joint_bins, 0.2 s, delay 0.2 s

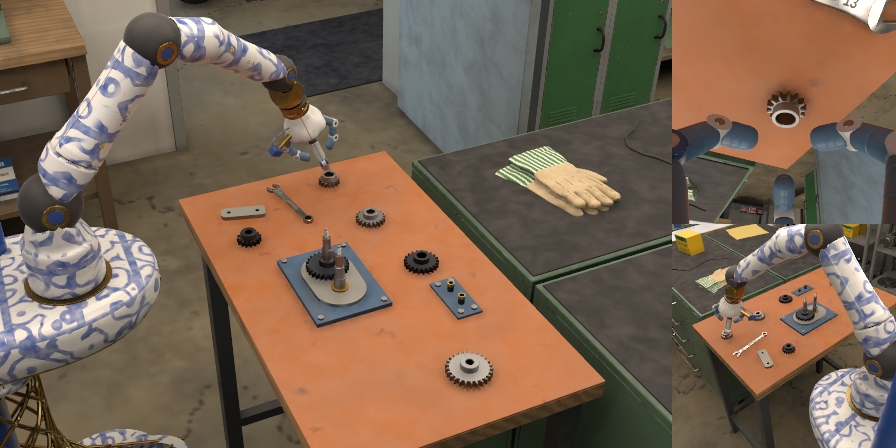R joints -1 35 20 93 -22 31 -52, 635 160 73, 38 10 -92, 7 99 14, 46, tips 0 -31 133, 27 16 132, -27 16 133. Torso joints 510. Base. Camera 17 -1437 1078, 31 76 -57, 92 -39 -2

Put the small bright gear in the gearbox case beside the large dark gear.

120 156 127 82 131 173 121 84 128 128 128 128 128 128 128 128 128 128 128 128 128
